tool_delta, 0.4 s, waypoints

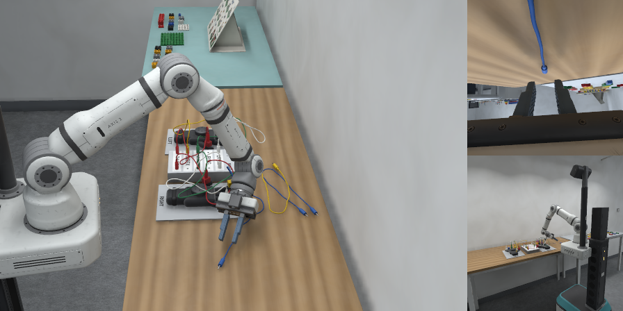R -3 999 1243, -26 57 -78, 95 0 -32, 28. Base. Camera 1051, 1 51 86, 100 -1 0

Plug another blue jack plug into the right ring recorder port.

R503500557501500501500
